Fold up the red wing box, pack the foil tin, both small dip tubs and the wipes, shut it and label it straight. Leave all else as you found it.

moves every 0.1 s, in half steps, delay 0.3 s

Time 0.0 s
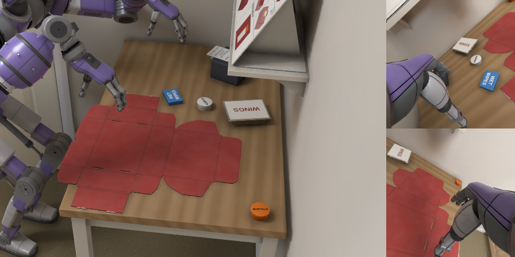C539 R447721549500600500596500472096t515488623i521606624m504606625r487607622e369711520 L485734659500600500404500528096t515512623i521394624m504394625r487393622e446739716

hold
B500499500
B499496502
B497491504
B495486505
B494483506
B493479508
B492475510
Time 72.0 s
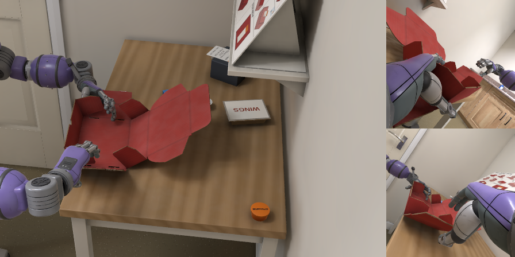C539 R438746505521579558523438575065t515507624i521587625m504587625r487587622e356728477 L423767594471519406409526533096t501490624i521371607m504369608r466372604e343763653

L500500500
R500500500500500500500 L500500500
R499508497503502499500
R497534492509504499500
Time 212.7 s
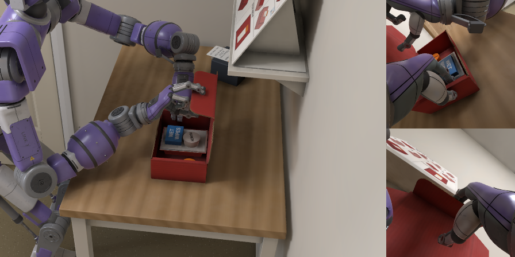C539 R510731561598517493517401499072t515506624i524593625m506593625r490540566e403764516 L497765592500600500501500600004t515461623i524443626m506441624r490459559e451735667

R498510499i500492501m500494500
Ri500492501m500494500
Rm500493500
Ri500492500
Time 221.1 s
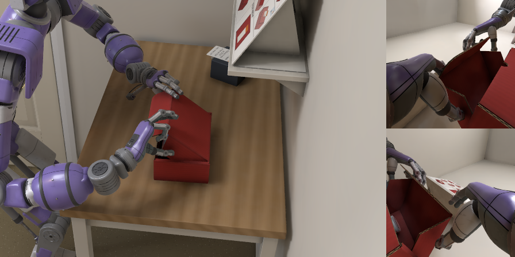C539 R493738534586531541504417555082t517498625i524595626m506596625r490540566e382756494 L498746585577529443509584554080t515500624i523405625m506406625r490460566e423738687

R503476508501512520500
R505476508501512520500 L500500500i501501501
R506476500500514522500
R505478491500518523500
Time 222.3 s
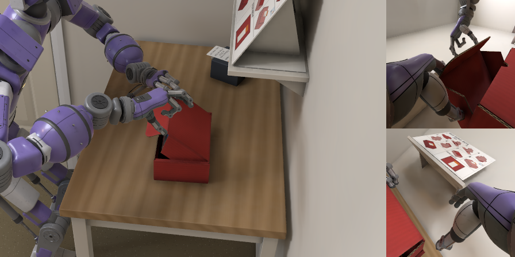C539 R496723535564575514565437542084t515497625i524596625m506596625r490540566e402702459 L498746585577529443509584554080t515500624i524406625m506406625r490460566e423738687

R502510539499518530500
R502514541499518530500
R501514543501520530500
R502514541501520530500 Li500501500
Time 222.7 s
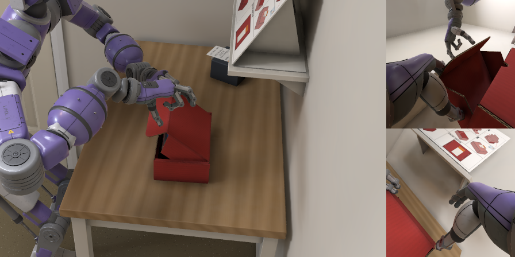C539 R496723541546588507583454532084t515497625i524596625m506596625r490540566e418706464 L498746585577529443509584554079t515500624i524406625m506406625r490460566e423738687

R502516541499518532500
R502516541499518532500
R501514543499518530500
R502516541500518528500e553492558 Li501501501
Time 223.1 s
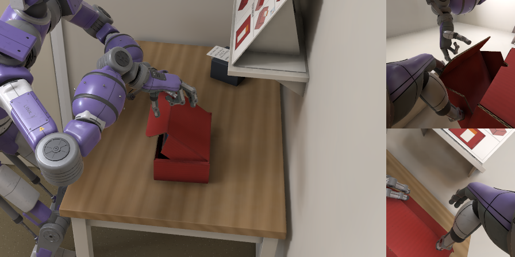C539 R495727550526597502595474520084t515497625i524596625m506596625r490540566e436709475 L498746585577529443509584554079t515500624i524406625m506406625r490460566e423738687

R502516541499518530500e547490556
R500516539500518528500e542486554 L502500501501500503500
R499524536500514522500e530484539 L510496508508500514500
R502528529501510515500e519484524 L520494514512498524500
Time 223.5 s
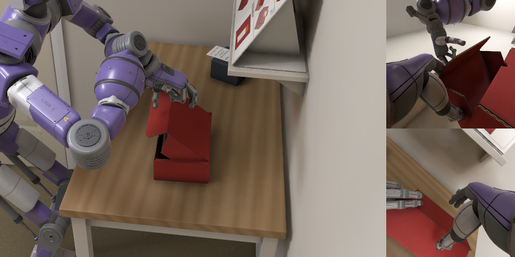C539 R494730559502600500600498506084t515497625i524596625m506596625r490540566e450708489 L498746585577529443509584554080t515500624i524406625m506406625r490460566e423738687

R503530520e510496514 L526492516515498527500
R501532513 L525494512517500528500
R500532511500500500500 L525498507517500530500
R500528511 L526502505517500530500i499500499
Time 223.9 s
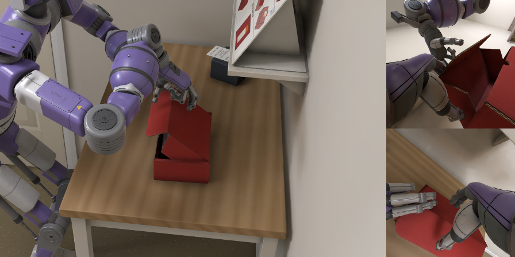C539 R493735567485599500599515495084t515497625i524596625m506596625r490540566e456705498 L500746587574539446500581558080t515500624i524406626m506406625r490460566e422737688

R499518508 L528508504517498530500i499499499
L532508501516498532500
L532510499517498530500i500499500
Rt501501499m501499500 L530508499517498530500
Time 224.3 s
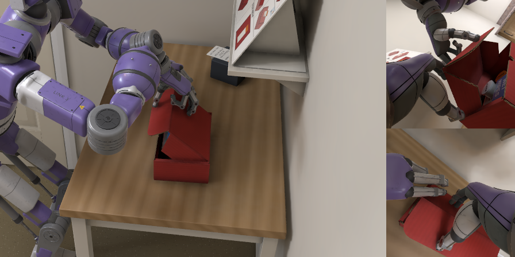C539 R494741570485599500599515495085t514497625i524596625m506597625r490540566e457708500 L505746589563560452483572568079t515500624i524407626m506406625r490460566e420746681

L530510499517498530500
L530510499517498530500e556476483
R500502500t501501500m501498500 L529510498517498530500
L529512498515498529500
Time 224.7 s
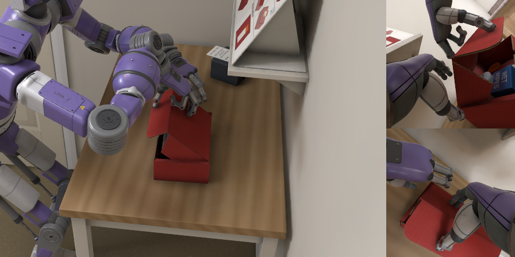C539 R494742570485599500599515495085t514496624i523596625m506597625r490540566e457708500 L511749590547579461467557575080t515500624i524406625m506406625r490460566e429747674

Rm500498501 L528518494515500529500
Rt500501501i501500501 L526524493517500530500
L522530491517498530500
L521532491515498527500
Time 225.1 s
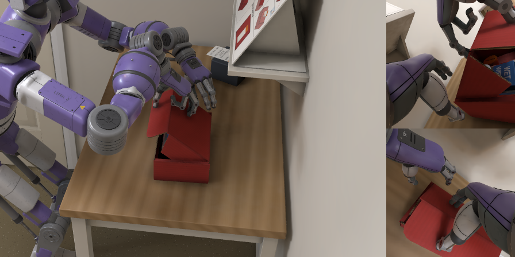C539 R494742570485599500599515495085t515497624i523596625m507597625r490540566e457708500 L517752590528592471455539580080t515500624i524406625m506406625r490460566e441742669

L517534489512498524500
L510534491512500519500
Rt500504501m500498500r500500499 L498532495507500511500
Rt500508501i499498500m500496500r500500498 L491526496
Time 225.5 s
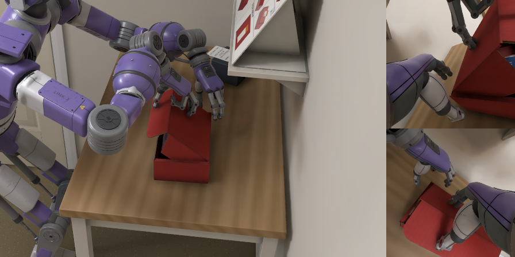C539 R494742570485599500599515495085t515497624i524597626m507596626r490540566e457708500 L521758588507598483448518583080t515500624i524406625m506406625r490460566e452738661

Rm500497500r500500497 L492516499
Rr500500497 L498504499500500500500
Rt500505500m500496500r500500497
hold
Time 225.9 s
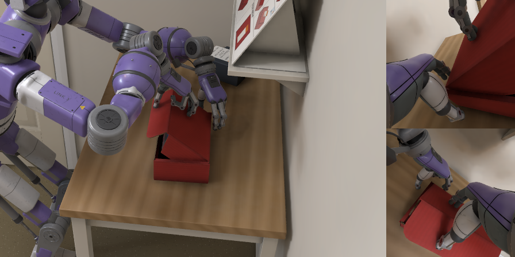C539 R494742570485599500599515495083t515499625i524596626m506596626r490540565e457708500 L521765587497599488446509584080t515500624i524406625m506406625r490460566e454738657

Rt500504500i500498500r500501498
Rt500503500r500501498
Rt500504500i500497500m500495500
R502500501500500504500
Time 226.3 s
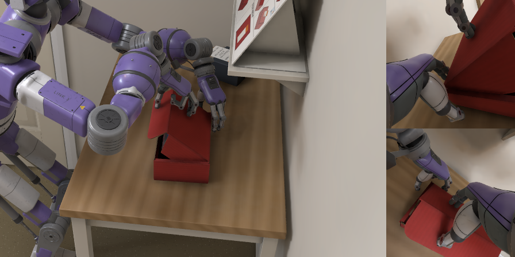C539 R494742570485599500599515495078t515503625i523596626m506596625r490540562e457708500 L521766587497599488446509584080t515500624i524406625m506406625r490460566e454738657

R506500500500500506500t500505500i500497500m500494500r500500501
R504506500500500494500t500505500i500497500m500494500r500500502
R500514500500500478500t500505500i500497500m500494500
R500516500499500474500t500506500i500497500m500495500
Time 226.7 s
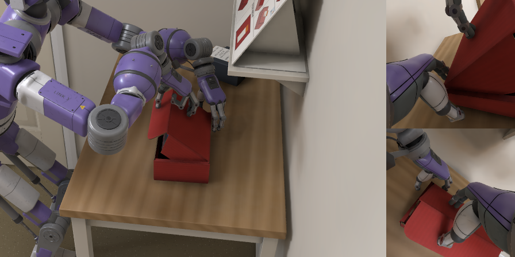C539 R494742570483599500598517495076t515504625i524594626m506595625r490541560e457708500 L521766587497599488446509584080t515500624i524406625m506406625r490460566e454738657

R503516499498500476500t500506500i500497500m500496500
R506516500498500478500t500507500i500497500m500497500
R509516499499500480500i500497500m500496500
R511512498499500485500t501507500i500497500
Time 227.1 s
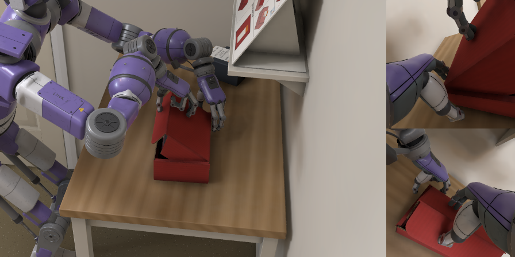C539 R495744570497600500600503495068t515507625i523590626m506589625r490541562e456710499 L521766587497599488446509584080t515500624i524406625m506406625r490460566e454738657

R511510498500500489500t501507500i500497500m500497500
Ri500497500m500497500
Rt500499500i500499500m500501500r500499504
R500500500500500500500
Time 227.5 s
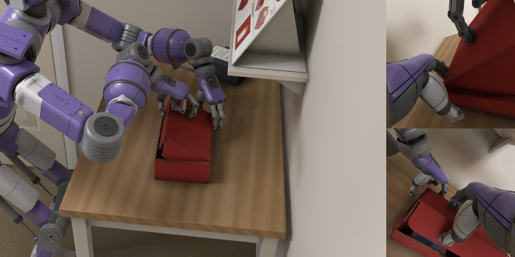C539 R497747570509600499599490495062t515509624i523587625m506585625r490541562e454713498 L521766587497599488446509584080t515500624i523405625m506406625r490460566e454738657

hold
Rr500500501
Rt501503500 Li501501500
hold
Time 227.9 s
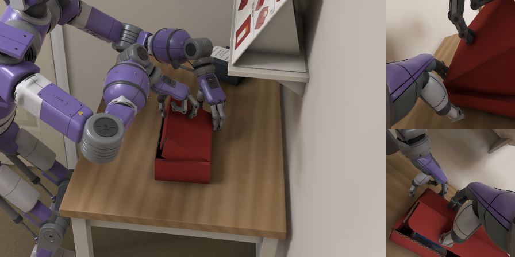C539 R497747570510599499599490495063t515506624i523585625m506585625r490540565e454713498 L521766587497599488446509584080t515500624i523405625m506406625r490460566e454738657

Rt501504500
R504502500501500498500t501505500
R507504498500500496500 Li501501501
R503510499500500489500t501506500
R496518500500500483500t501507500
R489522500499500480500
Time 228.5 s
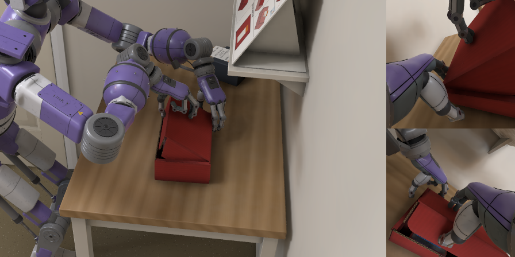C539 R497747570510599499599490495064t515506624i523585625m506585625r490540566e454713497 L521766587497599488446509584080t515500624i524406625m506406625r490460566e454738657

R487524500499500480500 Li500502500
R489524500498502482500t500506501i500499500 L499502502
R489524500497502484500m500499500
R491518501500500489500m500498500
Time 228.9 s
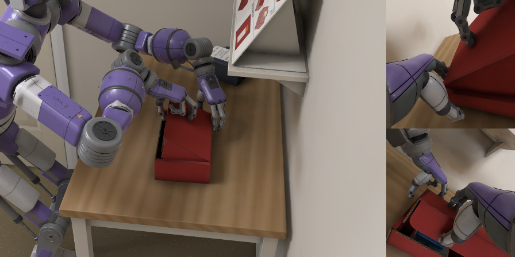C539 R497750570521598499598479495063t515508624i523585625m506585625r490540566e452716497 L521766587497599487446509584080t515500624i524405626m506406625r490460566e454738657

hold
Ri500497500
Rm500496500
L500500500t500498500i500501500m500501500
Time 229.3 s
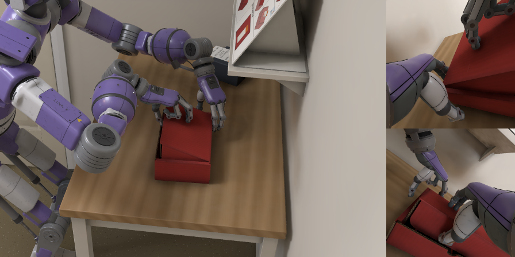C539 R495753570532595498595468495063t515509625i524586625m506587625r490540566e450720496 L521766587497599487446509584080t515500624i524405625m506406625r490460566e454738657

R493500497499500502500i500496500m500495500 L508488507t500492500i501500500m500507500
R481492495500500506500t501504499 L517470517t500487500i500499500m500512500
R471492491m500494500e498492493 L514456537496496494500t500487500i500499500m500512500
R467498490i500496500m500494500e497496492 L502450556492490486500t500488500m500512500
R469512491499500497500t499498500m500494499e490508492 L488452570489486483500t500490500m500512500
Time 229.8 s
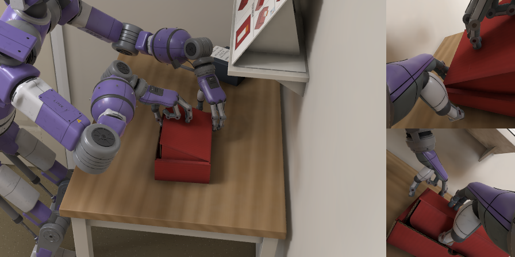C539 R494753570532595499595468495063t515509625i524586625m506588626r490540566e450720496 L521765588497599488446509584076t515498624i524405625m506408625r490460566e454737657

R475526488498502493500t499496500e485516490 L482452577486482480500t500491500m500511500
R481534488499502491500 L479456580485480477500t500493500m500505500
R484534492500500494500 L478460581484480479500t500499500m500503500
R488532493500500496500i499500500 L477466583486480480500t500498500
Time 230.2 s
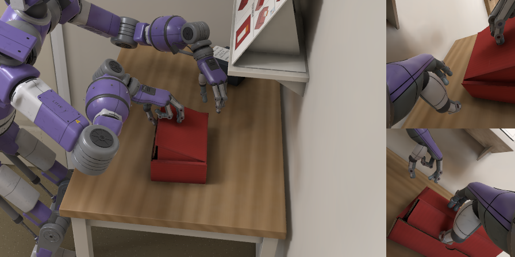C539 R488753568531595498595469495057t516512624i524584625m507585626r490540566e449720494 L522755599506598483442518579052t515482624i524405625m506425625r490460566e450736667

R491528495498500493500 L476476587486480480500t500501500i500501500
R493522497i500501500m499497500 L474486591487482482500t501489498i499507501m500506498r500500498
R494520498500500496500i500502500 L477496590489484483500t500499500i500503500m500501500r501500500
R498500499 L476504591489484483500i500507500r500500501
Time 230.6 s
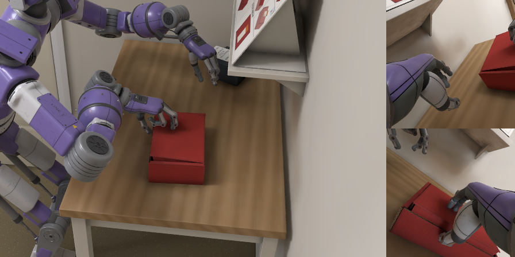C539 R485759566537593498593463495060t515509624i524583625m507584625r490540566e445724493 L518745617526593475435537567044t515477624i524405625m506431625r490460566e433736683

R501470496i500501500 L475512589490486486500t499504501i500509499m500497501r500500501
R510454478500498506500m500501500e504462474 L476516591490486486500i500511499
R522458453498492512500m500503500e485440443 L476516591490486486500i500511500
R529468434498488516500e462434424 L475516589492486488500i500512500
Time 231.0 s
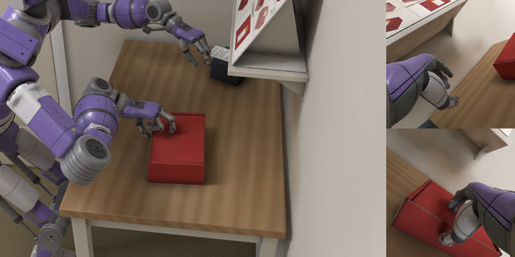C539 R484761566541591498591459495060t515509624i523584625m506582625r490540566e444726492 L513743636543586471433552554037t515474624i524410626m506433625r490460566e412733694

R533478425499486519500e447434420 L475516589492486488500t501496499i500503500m500502499
R534482421499484521500 L477518590490486486500t502481495i499505499m500509497r500500498
R535482419499484521500 L477518590490488486500t500501500i500503500m500499500r500501500
R535482419499486521500 L481518585490488488500t499506501m500497501r500500501
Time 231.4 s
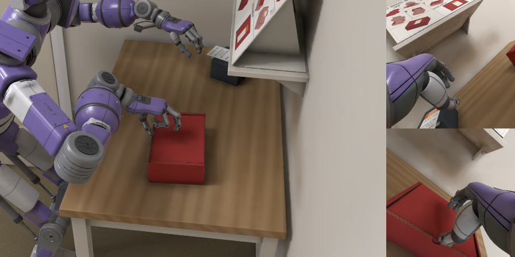C539 R488752557533594499594467501061t515509624i523585625m506584625r490540566e441715482 L508746657555578470435562543032t515475624i524425625m506431625r490460566e395735694

R537482420499486521500 L488520583490488488500i501503500r500500501e497542456
R536482422499486519500 L509526566492490486500e522538464
R533484423499486519500 L532530544492492488500i500501500e544528474
R530486432498488516500 L548532527493496491500
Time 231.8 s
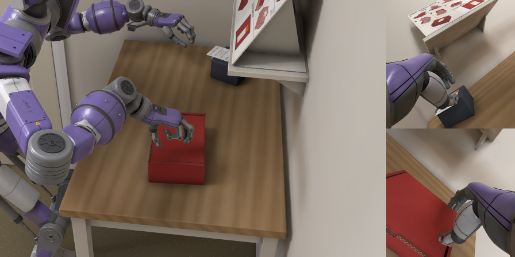C539 R495749539518598500598482512061t515509624i523585625m506584625r490540566e428702468 L503749676566569470438572531025t515471624i523430625m506433625r490460566e387745685

R524488447499490515500 L553530513497498492500
R514494469499494508500 L547526507498500495500
L541520505497500497500
L527512502499500497500
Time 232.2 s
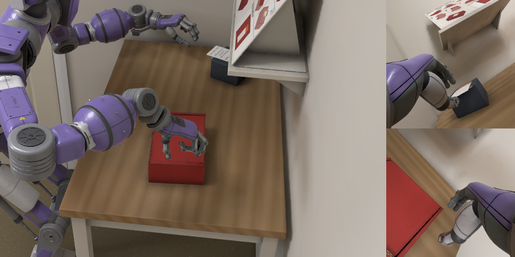C539 R502745523504600500597496522061t515509624i523585625m506584625r490540566e423695464 L508754688574561470444580523028t515474624i524431625m506432625r490460566e395751678

hold
L502502501
hold
hold
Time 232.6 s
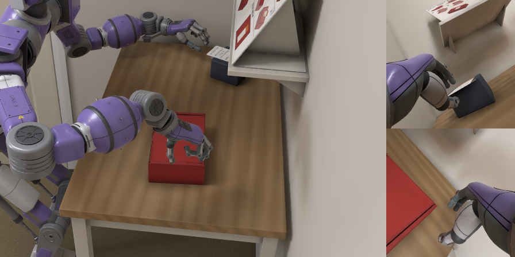C539 R504744519501600500597499525061t515509624i523585625m506584625r490540566e422695464 L517759689576557469447582522028t515474624i524431625m506432625r490460566e405752676

hold
L511504493
L522510487
L526508486
L525504486
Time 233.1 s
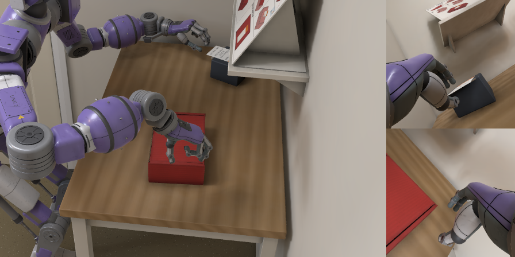C539 R504744519501600500597499525061t515509624i523585625m506584625r490540566e422695464 L518759689576558469447582522028t515474624i524431625m506432625r490460566e406752676

L522500487
L522500487
L522500487
L519502488
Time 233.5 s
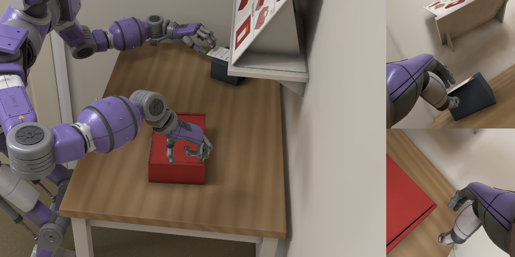C539 R504744519501600500597499525061t515509624i523585625m506584625r490540566e422695464 L523760686576558469447582522028t515474624i524431625m506432625r490460566e410753675

L511500493
hold
hold
hold
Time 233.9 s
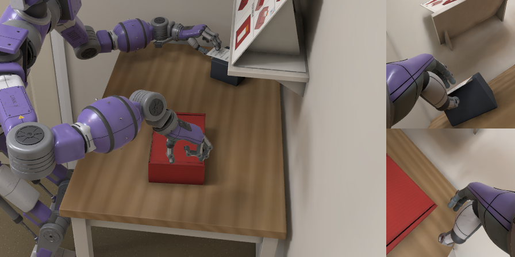C539 R504744519501600500597499525061t515509624i523585625m506584625r490540566e422695464 L528760683576558469447582522028t515474624i524431625m506432625r490460566e414752674

hold
Rt500507500i500494500m500495500 Lt500496500i500504500m500504500
Rt500512500i500489500m500489500
Rt500513500i500488500m500488500 Lt500496500i500504500m500504500
Rt500510500i500488500m500488500 Lt500497500i500504500m500504500
Rt500509500i500488500m500489500 Lt500497500i500504500m500504500
Rt500509500i500488500m500489500 Lt500497500i500504500m500504500
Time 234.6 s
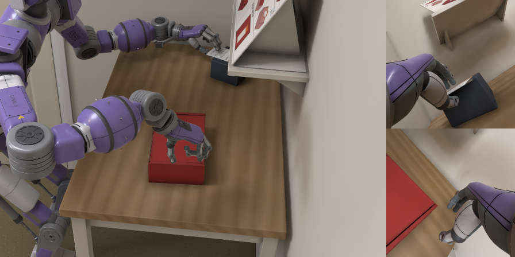C539 R504744519501600500597499525049t515515624i523579625m506579625r490540566e422695464 L528760683576558469447582522022t515472624i524434625m506435625r490460566e414752674

Rt500509500i500494500m500490500 Lt500497500i500504500m500504500
Rt500509500i500494500m500495500 Lt500497500i500504500m500504500
Rt500503500m500497500 Lt500497500i500504500m500505500
Rt500503500 Lt500496500i500505500m500505500
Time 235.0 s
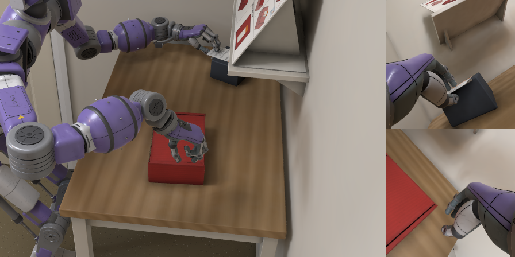C539 R504744519501600500597499525021t515527624i524563626m506564625r490540566e422695464 L528760683576558469447582522013t515468624i524439625m506440625r490460566e414752674

Rt500503499i500497499m500497499 Li500505500m500499500
Rt500501500i500500499m500499500 Lt500501500i500505500m500499499
Rt500501500i500501500 Lt500498499i499501499m500503499
Lt501492498i499503498m500506499r500500498
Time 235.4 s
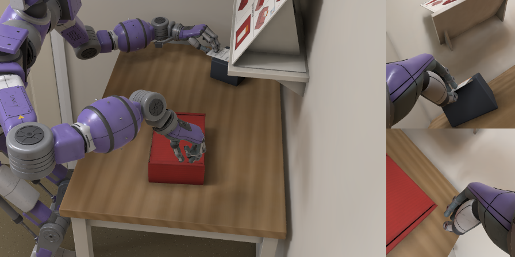C539 R504744519501600500597499525008t515534624i524557626m506558625r490540566e422695464 L528760683576557469447582522006t515465624i524444625m506444626r490460566e414752674

Rm500501500 Lt501488497i498505498m500507498r500500497
Li499505498r500500497
Lt501492497m499507496r500500497
Li499506498m499508496r500500497e493492512
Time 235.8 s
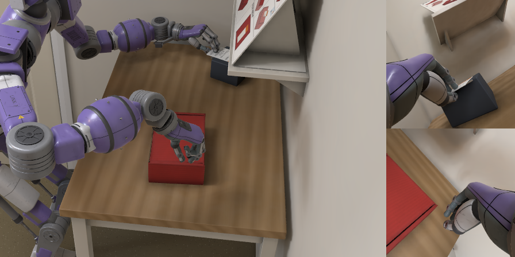C539 R504744519501600500597499525006t515536624i524558625m506557625r490540566e422695464 L528760683576557469447582522004t515464624i524445625m506445625r490460566e414752674

Lr500500497e488484527
Lt501494498r500500497e486480531
L498502499498500499500r500499497e489484524
L495494502497500497500
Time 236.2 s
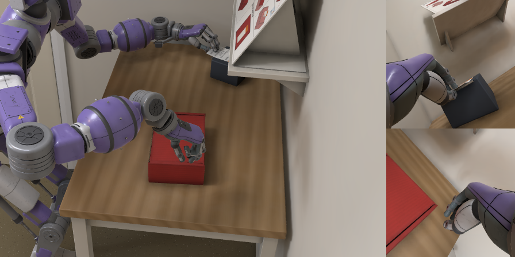C539 R504744519501600500597499525006t515537624i524558625m506558625r490540566e422695464 L528760683576557469447582522000t515460623i524446625m506445625r490460561e413752675

L490484505498500495500
L484474509498500495500t501493498r500499498
L478466513497500497500t501493498m500505498
L478460513497500497500m500503499r500499499
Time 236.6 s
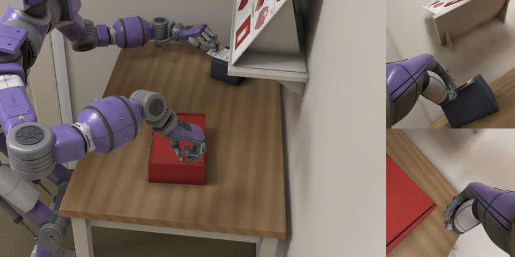C539 R504744519501600500597499525006t515537624i524558625m506558625r490540566e422695464 L528759683577556468448583521000t515460623i524447625m506446625r490459558e411749680

L476456512498500495500t501493498r500499499
L470448512496500494500i499504498m499504498
L465442502496500494500r500499500
L461436485496498494500
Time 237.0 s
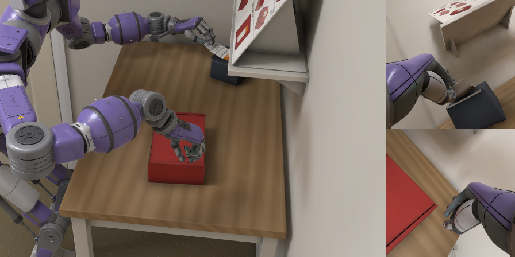C539 R504744519501600500597499525006t515537624i524558625m506558625r490540566e422695464 L523752685579553468451585519000t515460623i523448625m507448624r490458556e407748682

L462446458498496495500
L472472427500492496500e451508488
L483492410499490497500e460512483
L485498403498490499500e466504494
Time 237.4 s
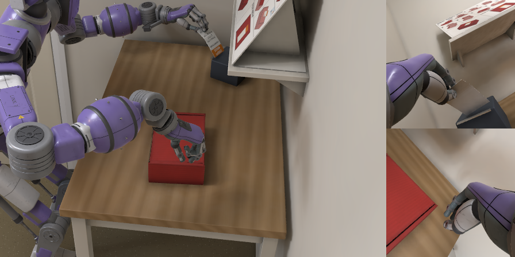C539 R504744519501600500597499525006t515537624i524558625m506558625r490540566e422695464 L516739685581548467454588516000t515460623i523448624m506448624r490457556e398745686

L485500403500490500500
L485498403501488498500
L485498403499488497500
L485500403499490497500
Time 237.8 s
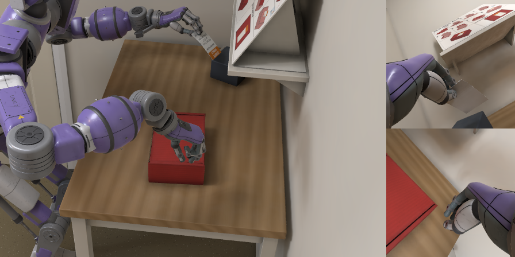C539 R504744519501600500597499525006t515537624i524558625m506558625r490540566e422695464 L511736667584547472455588513000t515460623i523448624m506448624r490457556e388746684

L486500401501490498500
L485500404500490500500
L485500404500488500500
L485500403500488500500e543554448
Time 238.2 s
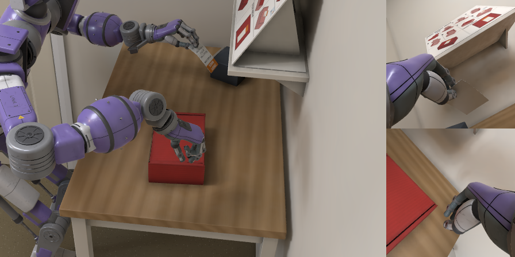C539 R504744519501600500597499525006t515537624i524558625m506558625r490540566e422695464 L508735645587546480455589508000t515460623i523448624m506448624r490457556e389740690

L486500401500490500500e539562429
L486500401500490500500e531566411
L486498401498490499500e526564397
L487500403500490500500e519554394
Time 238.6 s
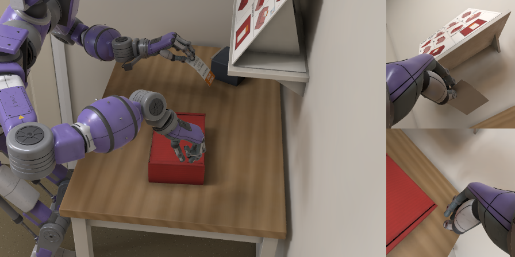C539 R504744519501600500597499525006t515537624i524558625m506558625r490540566e423695464 L505735624588545488455589504000t515460623i523448624m506448624r490457556e399747684

L486500401500490500500e513546385
L485500404500490500500e508536388
L485500404500490500500e518522400
L487500403498490499500e541508415
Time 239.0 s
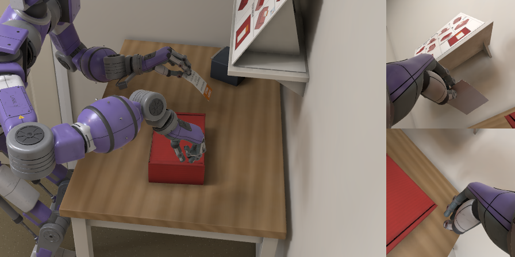C539 R504744519501600500597499525006t515537624i524558625m506558625r490540566e423695464 L503735603589545495455589500000t515460623i523448624m506448624r490457556e405761662

L487500403498490499500e536502415
L486500401500490500500e518500402
L485500403500490500500e518494406
L486502407500490500500e543484424
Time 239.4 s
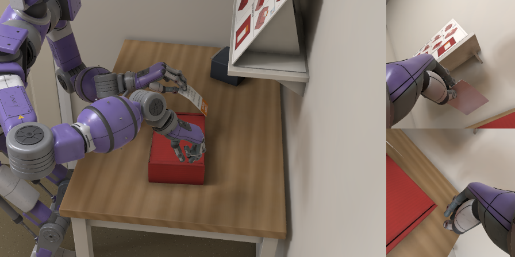C539 R504744519501600500597499525006t515537624i524558625m506558625r490540566e422695464 L500735581589545503455589496000t515460623i523448624m506448624r490457556e410766639

L486512424500492500500t500493498e551480449
L489530455e537486482
R500500500 L487542482500500500500e523494507
L484542496e517498517
